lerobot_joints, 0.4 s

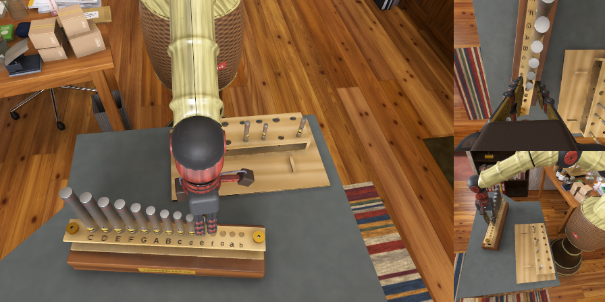R joints 27 54 16 47 0 63 85, 745 -357 200, 0 0 -100, -93 37 0, 28. Torso joints 310. Camera 1012 -478 860, -49 32 -81, 52 85 2
{"j1.pos": 26.6, "j2.pos": 53.5, "j3.pos": 16.2, "j4.pos": 47.2, "j5.pos": 0.0, "j6.pos": 62.9, "j7.pos": 85.4, "grip.pos": 21, "t1.pos": 309.6}

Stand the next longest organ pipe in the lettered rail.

{"j1.pos": 26.4, "j2.pos": 49.6, "j3.pos": 15.8, "j4.pos": 49.1, "j5.pos": 0.2, "j6.pos": 65.1, "j7.pos": 84.5, "grip.pos": 21, "t1.pos": 309.6}
